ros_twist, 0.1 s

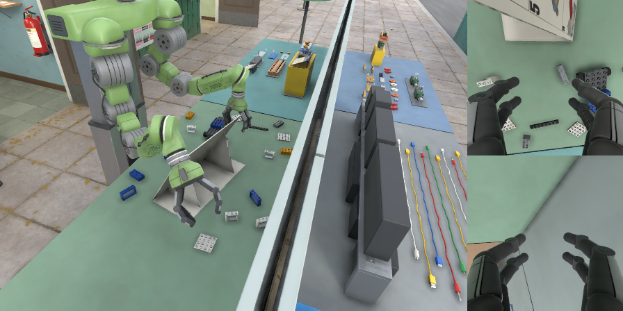R 561 -499 279, 63 -39 -67, 73 59 34, 60, tips 18 -38 146, 18 38 147, -18 38 147, -18 -38 147. L 417 183 140, 1 -1 -100, -97 23 -1, 84, tips 18 50 146, 18 -49 146, -18 -49 147, -18 50 146. Base. Camera 786 -966 880, -25 75 -61, 94 34 5

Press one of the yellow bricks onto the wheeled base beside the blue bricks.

right_twist: {linear: {x: 0.003, y: -0.003, z: -0.003}, angular: {x: 0.00, y: 0.00, z: 0.00}}
right_gripper: {position: 0.060}
right_thumb: {thumb_x: 0.000, thumb_y: 0.000, thumb_z: 0.000}
right_index: {index_x: 0.000, index_y: 0.000, index_z: 0.000}
right_middle: {middle_x: 0.000, middle_y: 0.000, middle_z: 0.000}
right_ring: {ring_x: 0.000, ring_y: 0.000, ring_z: 0.000}
left_twist: {linear: {x: 0.214, y: 0.086, z: -0.046}, angular: {x: 0.01, y: 0.01, z: 0.43}}
left_gripper: {position: 0.084}
left_thumb: {thumb_x: 0.000, thumb_y: 0.000, thumb_z: 0.000}
left_index: {index_x: 0.000, index_y: 0.000, index_z: 0.000}
left_middle: {middle_x: 0.000, middle_y: 0.000, middle_z: 0.000}
left_ring: {ring_x: 0.000, ring_y: 0.000, ring_z: 0.000}
cmd_vel: {linear: {x: 0.000, y: 0.000}, angular: {z: 0.00}}
